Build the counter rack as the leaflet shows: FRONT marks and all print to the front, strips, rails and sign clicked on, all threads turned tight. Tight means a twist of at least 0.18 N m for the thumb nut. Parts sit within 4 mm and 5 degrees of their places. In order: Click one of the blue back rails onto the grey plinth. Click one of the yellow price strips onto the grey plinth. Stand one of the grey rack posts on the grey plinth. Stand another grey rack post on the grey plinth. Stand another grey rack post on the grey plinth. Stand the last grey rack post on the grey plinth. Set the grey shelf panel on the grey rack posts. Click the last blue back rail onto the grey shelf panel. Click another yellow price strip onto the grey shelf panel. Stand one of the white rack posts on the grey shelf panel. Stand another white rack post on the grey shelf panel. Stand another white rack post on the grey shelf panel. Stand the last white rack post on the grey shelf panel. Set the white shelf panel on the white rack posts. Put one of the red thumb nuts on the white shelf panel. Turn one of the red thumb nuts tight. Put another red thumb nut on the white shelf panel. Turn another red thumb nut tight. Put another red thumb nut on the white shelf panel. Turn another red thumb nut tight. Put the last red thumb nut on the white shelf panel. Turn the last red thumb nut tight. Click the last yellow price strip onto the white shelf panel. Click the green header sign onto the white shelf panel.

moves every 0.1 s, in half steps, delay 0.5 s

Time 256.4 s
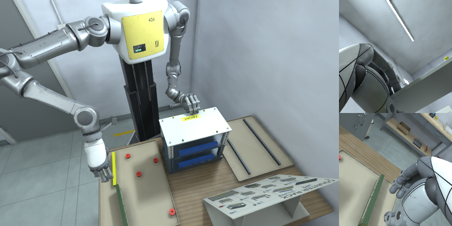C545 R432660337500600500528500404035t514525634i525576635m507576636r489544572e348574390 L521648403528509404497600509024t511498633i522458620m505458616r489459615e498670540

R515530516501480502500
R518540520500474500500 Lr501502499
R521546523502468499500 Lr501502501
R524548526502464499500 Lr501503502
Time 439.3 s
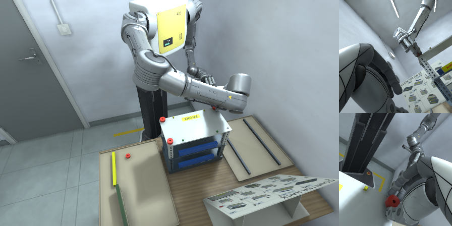C545 R549647413499600500492500600019t516533634i525568635m506567635r489547560e478573379 L556675480518542411492591541019t512492634i522458620m505457616r489459615e530653617

R497496505501554496500t499518494
R497496505499518498500t499518494
Rt499518494
Rt499518494
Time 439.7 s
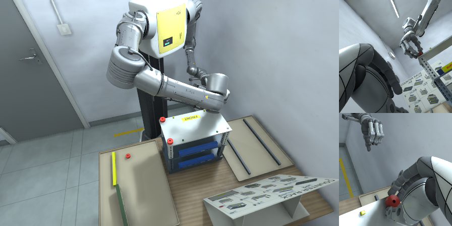C545 R549647413498600500565501576018t516533634i526568635m507567635r489547560e460568376 L556675480518542411492591541019t512492634i522458620m505457616r489459615e530653617

R499496502t499512496i499493498m500495498
R499496502499498498500t500503500i500498500m500499500
R499496502500490500500t500499500i500501500m500501500
R499494502500474500500
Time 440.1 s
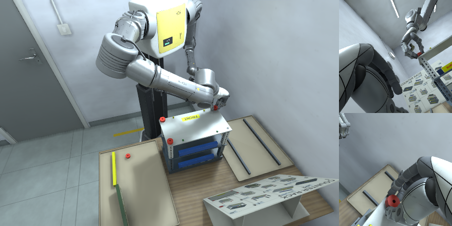C545 R549647413500600501587500550018t516533634i526568635m507567635r489547560e456559376 L556675480518542411492591541019t512492634i522458620m505457616r489459615e530653617

R501496502500452500500t500500499i500501499m500501499
R499498502500424500500t500499500i500501500
R499498502500404500500t499496500i500503500m500504500
R501496504500394500500t499495500i499505500m500507500r500498504
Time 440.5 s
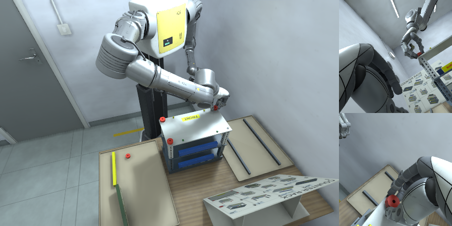C545 R549647413500600501586499551020t516532634i526569635m507568635r489547560e455559376 L556675480518542411492591541019t512492634i522458620m505457616r489459615e530653617

R502496506500392500500m500507500r500497507e600516514
R502496506498392501500i500502500m500503500r500497507
R501494504498392501500r500499506
R499496504496392501500r500500504
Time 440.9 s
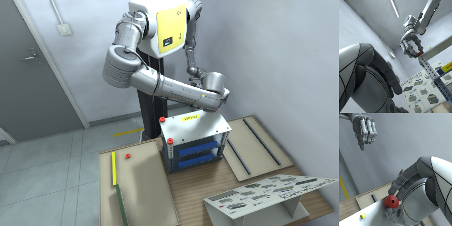C545 R549646413500600501557500582023t515531634i526571635m507570635r489547560e457567375 L556675480518542411492591541019t512492634i522458620m505457616r489459615e530653617

R499498502496392501500r500500503
R499498502496392501500
R499498502497392503500
R499500502496392501500
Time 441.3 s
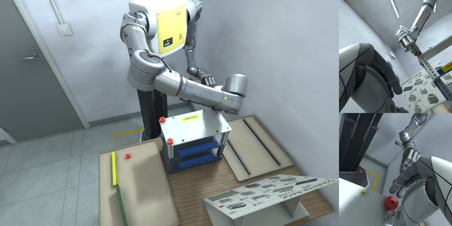C545 R549646413501600501483499599033t515527634i526575635m507576635r489544567e475572378 L556675480518542411492591541019t512492634i522458620m505457616r489459615e530653617

R496500501496392501500
R496498501496392499500e548440534
R496498501496392499500e541430534
R496498501496392501500
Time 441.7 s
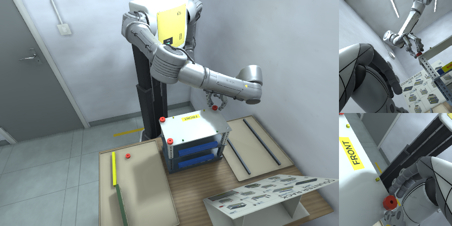C545 R549646413501600501419500558033t515526634i526575635m507576635r489544571e493571385 L556675480518542411492591541019t512492634i522458620m505457616r489459615e530653617

R496498499498392501500
R498500499499392498500
R498500499499392498500
R496500499498392501500
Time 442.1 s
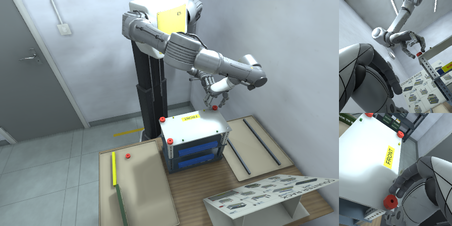C545 R549646414500600501401501484033t515526634i526575635m507576635r489544571e504564391 L556675480518542411492591541019t512492634i522458620m505457616r489459615e530653617

R496500499498394501500
R496500499499394498500
R496500499499394498500
R496500499500392500500
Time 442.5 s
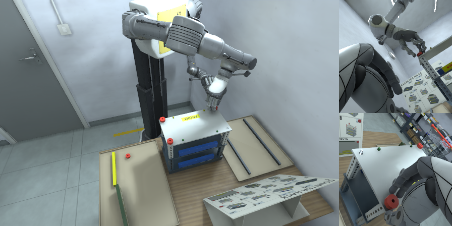C545 R549646414500600500442501419033t515526634i526575635m507576635r489544571e506553394 L556675480518542411492591541019t512492634i522458620m505457616r489459615e530653617

R496500499500406500500
R496498499501446498500
R496498501501482498500
hold
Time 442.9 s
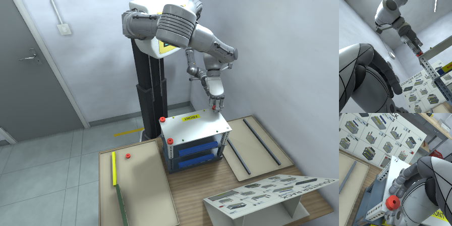C545 R549647414500600500516500401033t515526634i526575635m507576635r489544571e499545392 L556675480518542411492591541019t512492634i522458620m505457616r489459615e530653617

hold
Rt500501500i500498500m500498500
R498500501t501504500i500496500m500496500
R498500501i500496500m500496500
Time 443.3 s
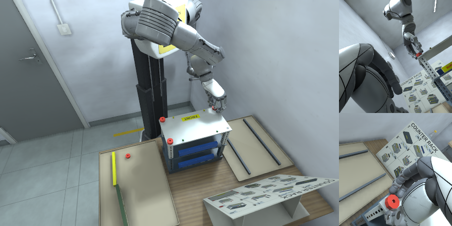C545 R549647413500600500565499424033t515526634i526575635m507576635r489544571e486540387 L556675480518542411492591541019t512492634i522458620m505457616r489459615e530653617

Ri500496500m500496500
Rt500503500i500496500m500496500
Ri500496500m500496500
Rt500503500
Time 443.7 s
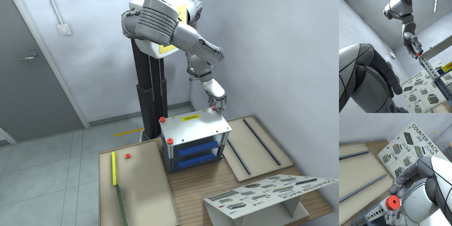C545 R549647413501600500565499424031t515527634i526574635m507575635r489544571e485540387 L556675480518542411492591541019t512492634i522458620m505457616r489459615e530653617

Rt500505499i499497499m500498499
Rt501517495i498492498m499493497r500500497
Rt503528489i498487495m499488494
Rt503528489i498486495m499487494r500500497
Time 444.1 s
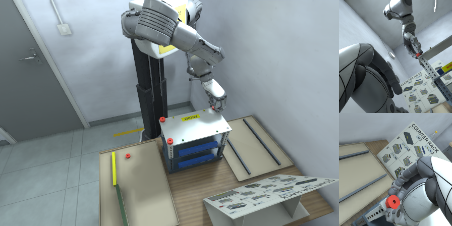C545 R549647413501600500564499424022t515531634i526569635m507569635r489544571e486540387 L556675480518542411492591541019t512492634i522458620m505457616r489459615e530653617

Rt502528489i498484494m500486494r500500497
R499496502500506500500t502527490i497485495r500500497
R499496502500516500500t502526490i497486495m500487495r500500497
R499498502500534500500t502524491i497487496m499488496r500501497
R499498502500568500500t501522492i498488496m499489496r500501497
R499498502500598500500t501520493i498489496m499491496r500501497e570528525
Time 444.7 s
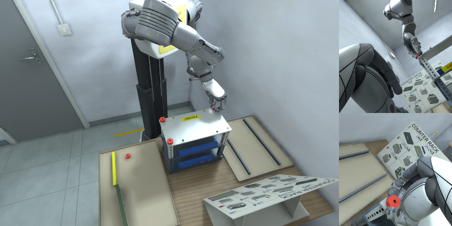C545 R549647413501600500564499424017t516534633i526567635m506568634r489544568e486540387 L556675480518542411492591541019t512492634i522458620m505457616r489459615e530653617

R501498504500612500500t501517495i498491497m500492497
R501498504501614502500t500515495m500493497r500501498
R499498502501614502500t500515496i498492498
R497498503500614500500t500515496r500502499
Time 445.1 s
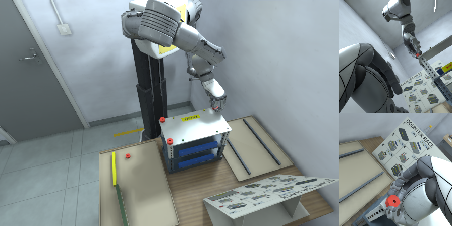C545 R549647413501600500554500416017t516534633i526567635m507567635r489544564e488541387 L556675480518542411492591541019t512492634i522458620m505457616r489459615e530653617

R499498502500614500500t500515495
R499498502500614500500t500514495
R498498501500614500500t500513496m500494498e500546494
R498500501500612500500t500514496m500493497
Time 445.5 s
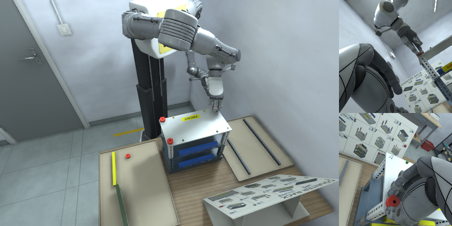C545 R549647414501600500482500402018t516533634i526567635m507568635r489545561e501549392 L556675480518542411492591541019t512492634i522458620m505457616r489459615e530653617

R500498500502612499500t500517495i498490497m500492497
R498498501502614499500t500516495
R498498499500614500500t500516495
R498498499499612498500t500515495i498491497e440522466
